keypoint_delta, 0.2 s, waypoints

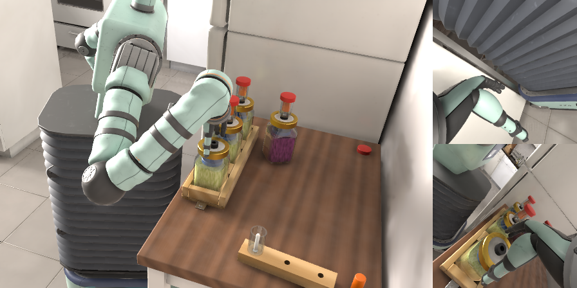R 35 553 849, 0 100 0, 29 0 96, 81, tips 13 -11 103, 18 89 104, 3 90 105. L -207 1008 1489, 0 100 0, -68 0 73, 81, tips 13 10 103, 18 -89 104, 3 -89 105. Base. Camera 1521, 4 55 84, 100 -8 0

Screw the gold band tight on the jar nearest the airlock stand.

R501495499539499497459499504t500500500i500500500m500501500 L500500500501500500501500500 B500500500
